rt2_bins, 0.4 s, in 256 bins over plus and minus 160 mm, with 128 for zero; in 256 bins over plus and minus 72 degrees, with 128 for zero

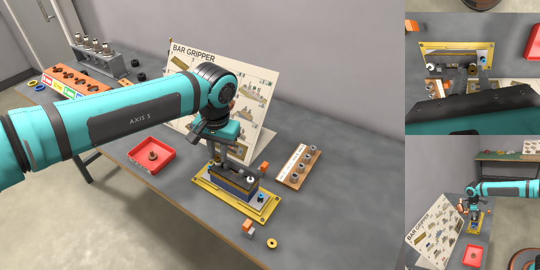R 552 -271 124, 0 0 -100, 7 100 0, 23. Camera 90 -457 666, 66 32 -68, 37 -93 -9

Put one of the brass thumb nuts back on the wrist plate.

0 128 128 128 128 128 43 255
